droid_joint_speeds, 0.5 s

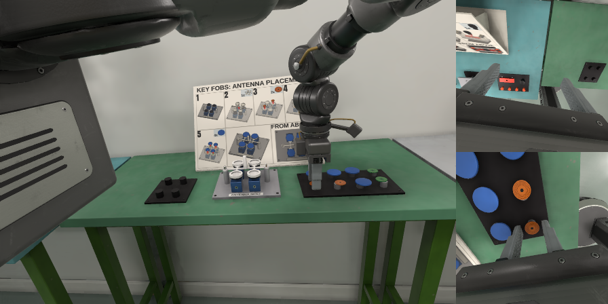R joints 97 46 -125 94 -60 3 38, 518 -396 32, 0 0 -100, -99 -16 0, 35. L joints 134 32 -136 81 -79 39 128, 564 386 346, 0 0 -100, 0 -100 0, 110. Torso joints 780. Base. Camera -61 -374 348, 88 30 -36, 28 -95 -12

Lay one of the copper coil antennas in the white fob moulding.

[0.00, 0.00, 0.00, 0.00, 0.00, 0.00, 0.00, 0.82, 0.00, 0.00, 0.00, 0.00, 0.00, 0.00, 0.00, 0.00, 0.000, 0.000, 0.000, 0.000]
